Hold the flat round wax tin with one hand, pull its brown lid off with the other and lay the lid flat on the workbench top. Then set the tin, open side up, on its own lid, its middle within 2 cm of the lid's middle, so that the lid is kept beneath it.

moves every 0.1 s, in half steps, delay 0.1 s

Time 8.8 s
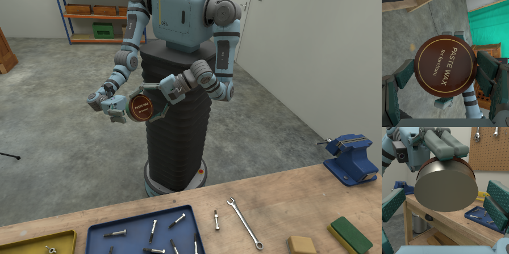C538 R462599396584475451449496414120e434589475 L467596393418554481443419516095e544600443

R500500500500500500460
R500500500500500500460
R500500500500500500460
hold
hold
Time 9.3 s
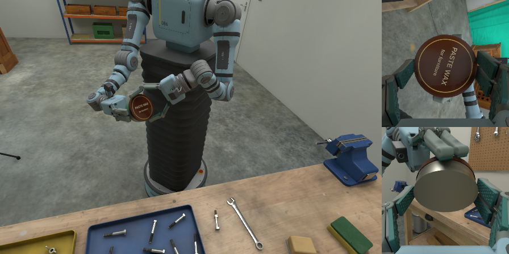C538 R462599396584475451449496414090e434588475 L467595394418554481443419516095e544600443

hold
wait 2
L505494498
L512490495
L518484491
L521484490
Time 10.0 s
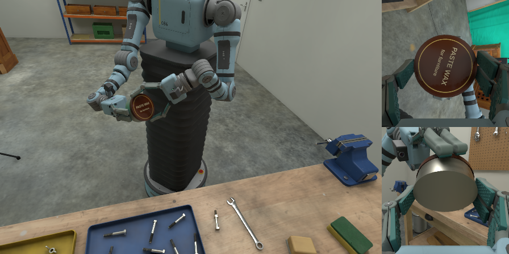C538 R462599396584475451449496414090e434588475 L469594393418554481444419516095e545600442

L521484488
L519484489
L512490493
hold
hold
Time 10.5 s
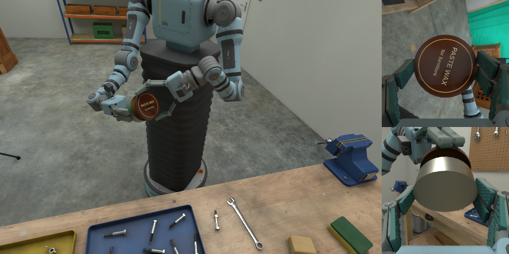C538 R462599396584475451449496414090e434588475 L473591390418554481444419516095e553596436

hold
L514506494500496496500
L534514486500492491500
L560526474501488485500
L578534465503486481500
L588538461503484477500
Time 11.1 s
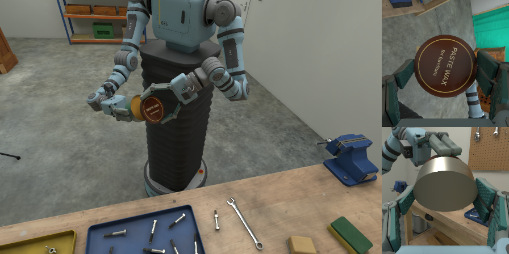C538 R462599396584475451449496414090e434588475 L479594387422558478438422512095e560594435

L593538461502482474500
L598540459503480472500
L598540459502480474500
L597538461502480474500
L602538461502478474500
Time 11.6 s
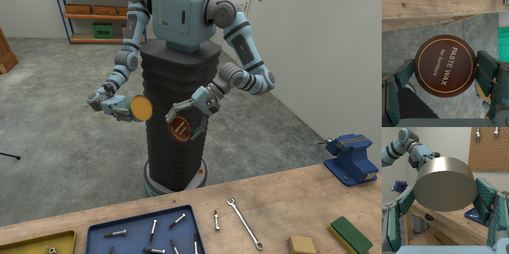C538 R462599396584475451449496414090e434588475 L504604377440573469423437500095e580581433

L601536463502478474500
L603534464502480474500
L601532467503482475500
L603532468503480475500
L604530469502480474500
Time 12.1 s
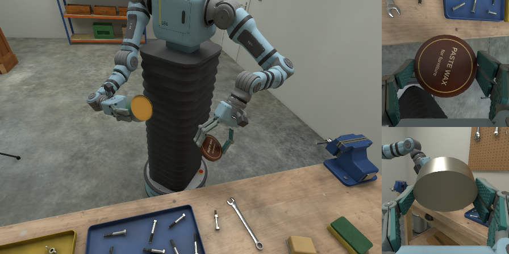C538 R462599396584475451449496414090e434588475 L530613367463585462413454484095e592568433

L607530473502480474500
L605530476502480474500
L606528479502482474500
L607528482502482474500
L606530483501480476500
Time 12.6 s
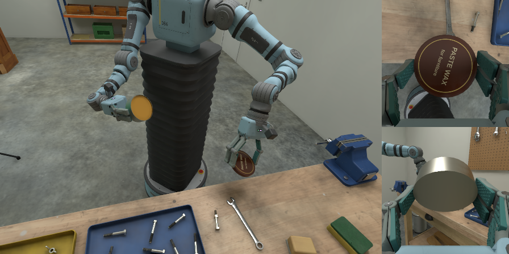C538 R462599396584475451449496414090e434588475 L557621360488591460409474468095e596560432

L606534488501480476500
L606538492501480476500
L602542497500480478500
L598548501500482478500
L581554504504484482500
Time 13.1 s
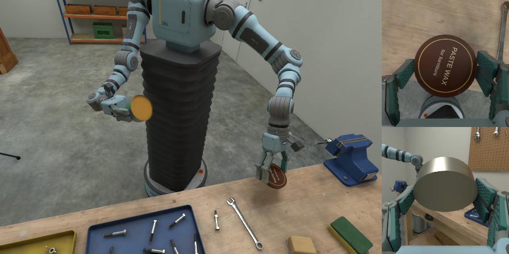C538 R462599396584475451449496414090e434588475 L584630356512592462412491453095e596562433

L559556507510486489500
L531548504520492501500
L510538503525496512500
L497530501526498515500
R499500502500500500500 L496524500524500514500
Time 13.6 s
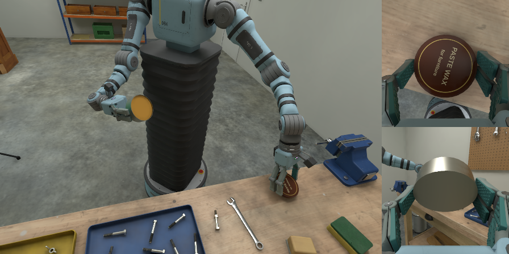C538 R462599396584475451449496414090e434589475 L598643357517595475417501445095e586572429

L496518500517500511500
L495512502510500507500
L495506502505502503500
hold
hold
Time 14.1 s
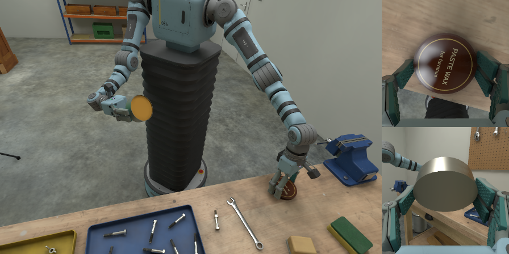C538 R462600396584475451449496414090e434589475 L598647356509599489417501445095e576570418

hold
L499502502500500500525
hold
hold
R500498500
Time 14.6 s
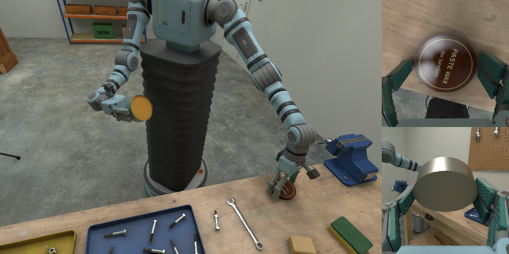C538 R462600396584475451449496414090e434589475 L597647357509599489417501445113e575571417

hold
hold
L494490499499502502500
L487472496497504505500
L470454497496508512500
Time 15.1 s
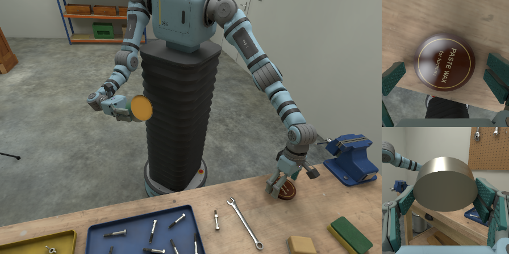C538 R462599396584475451449496414090e434589475 L597646356508599488416500446120e576571418

L445438498494514517500
L421434501492516521500
L404440504491516522500
L394448508493516523500
L391456513493516523500
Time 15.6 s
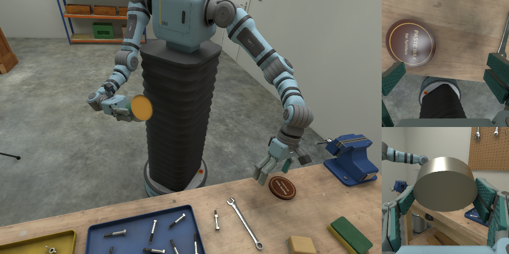C538 R462599396584475451449496414090e434589475 L579631356493598481411485457120e588567426

L389460517493516523500
L386462519492514525500
L387462522490514524500
L387464525490514524500
L388464527490514524500
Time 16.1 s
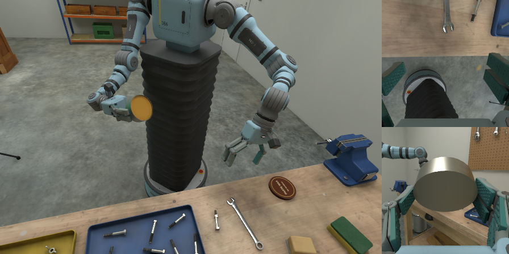C538 R462599396584475451449496414090e434589475 L550621361473593474411466470120e591565429

L387462529490514524500
L393462532488516523500
L391458535488516525500
L395458537488514525500
L393456541487516527500
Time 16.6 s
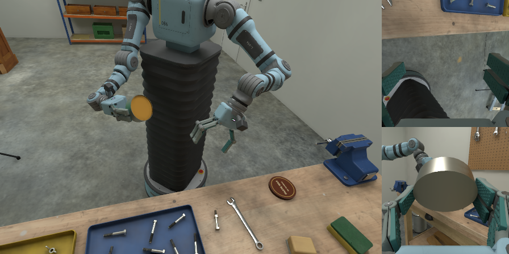C538 R462599396584475451449496414090e434589475 L522611369453583470416447485120e589571431

L394454543485516526500
L397454545486514524500
L399452546488514525500
L403452548488514525500
L405452549487514527500
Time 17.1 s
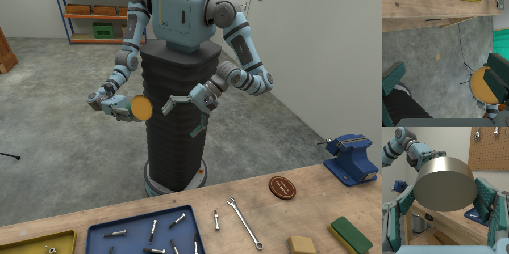C538 R462599396584475451449496414090e434589475 L496600380434567467428431502120e578584434

L409452549488512525500
L422458544489510522500
L446468533492508516500
L468480520495506511500
L487492509
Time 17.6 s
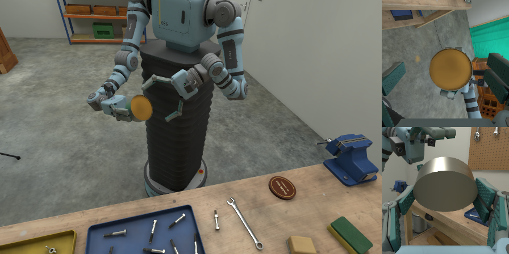C538 R462599396584475451449496414090e434589475 L477590390421552467441420515120e558597441

hold
hold
hold
L487508505
L471518508
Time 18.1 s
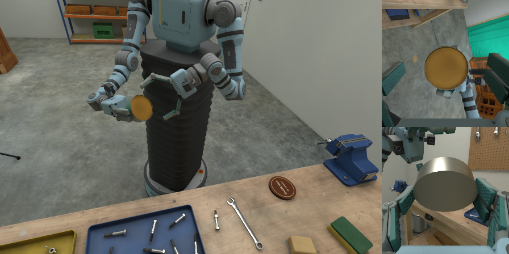C538 R462599396584475451449496414090e434589475 L476589391420551468443420516120e556598442

L462524510
L459526511
L465522512
L478516509
L491508505
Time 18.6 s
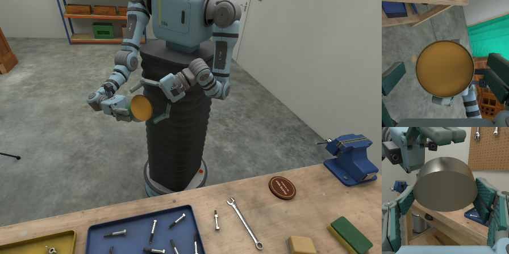C538 R462599396584475451449496414090e434589475 L467596393420551468443420516120e541603451

hold
hold
L500500500500500500460
L499500502500500500460
L499498502500500500460
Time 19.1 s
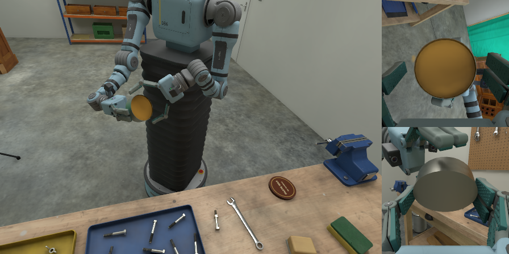C538 R462599396584475451449496414090e434589475 L466596394420551468443420516112e539603452

hold
L500498500
hold
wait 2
R501500503500500500529
hold
